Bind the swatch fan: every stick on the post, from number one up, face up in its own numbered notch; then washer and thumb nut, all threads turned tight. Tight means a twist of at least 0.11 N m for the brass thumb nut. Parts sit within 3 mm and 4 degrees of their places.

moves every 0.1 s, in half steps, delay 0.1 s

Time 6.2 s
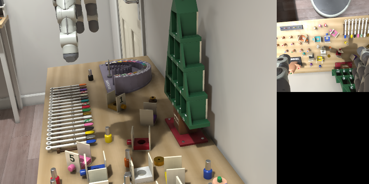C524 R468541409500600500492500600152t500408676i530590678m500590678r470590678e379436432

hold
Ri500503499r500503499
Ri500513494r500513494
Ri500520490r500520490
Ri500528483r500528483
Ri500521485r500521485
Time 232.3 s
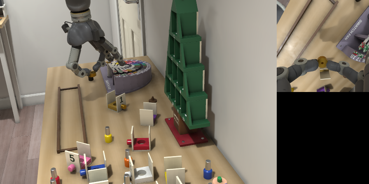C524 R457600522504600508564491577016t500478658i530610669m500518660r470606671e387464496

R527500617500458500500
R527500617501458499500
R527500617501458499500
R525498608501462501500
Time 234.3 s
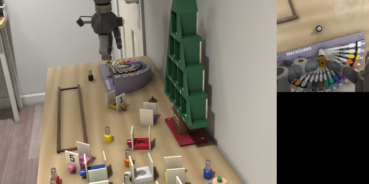C524 R464606570498600508509492599016t500478658i530610669m500518660r470606671e397491509

R500506500
R500504500
R500504500
Rt500503498m500497500r500499500
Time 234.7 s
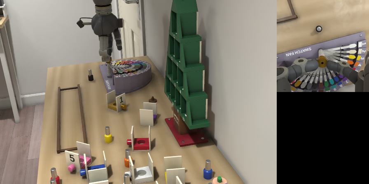C524 R464607570498600508509492599016t500478658i530610669m500518660r470606671e398491509

hold
hold
R500502500500538500500e481502512
R500502500500576500500
R500500500500586500500
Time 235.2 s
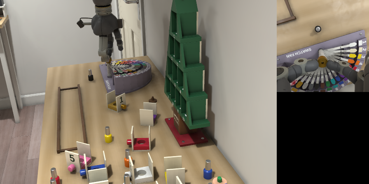C524 R464607570500600509529492595016t500479658i530610669m500518661r470605671e394492511

R500500500500586500500
R500500500500588500500
R501500501500588500500m500496498e462522527
R501500501500586500500
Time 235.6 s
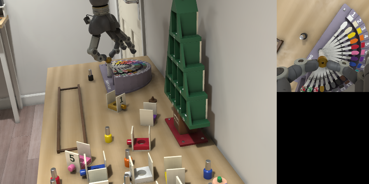C524 R464607570505600507583492556016t500479658i530610669m500518661r470605671e387495516

R500500500499580499500
R500500500500550500500
R500500500500516500500
hold
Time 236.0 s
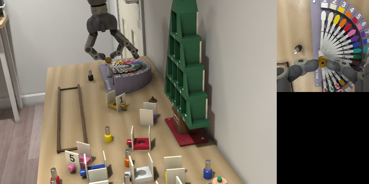C524 R464607570507600504599492512016t500479658i530610669m500518661r470605671e383498519

hold
R500500500500500500500t500502499i500502498m500498499
Rt500499500i500501500m500499500
R500500500500502500500t500498500m500502500
Rt500497500i500502499m500503500
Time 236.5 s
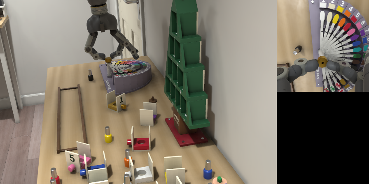C524 R464607570507600503599492511017t500478658i530609670m500518661r470605671e383498519

Rt500495500i500503498m500507500r500502499
R503502497t500491500i500508494m500510499r500511493
R512512483497490508500t500493500i500510492r500513492
R522522471492476515500i500509493r500512491
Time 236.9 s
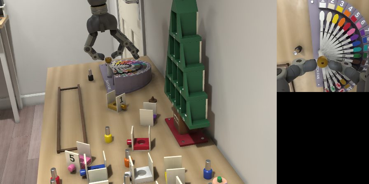C524 R464607569507600503599493512031t500472658i530614666m500526660r470611667e385499518

R535516484494456511500i500508493r500510493
R532506505498450504500r500507494
R505498509500500500500i500503497
R481498504500558500500i500505496r500502498
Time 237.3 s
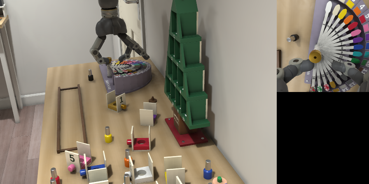C524 R470610567500600500592500539037t500469658i530621660m500529660r470622659e395504515

R476500512500582500500
R484500521500588500500i500503497e470524520
R499500520500588500500t500502500
R514498515500588500500
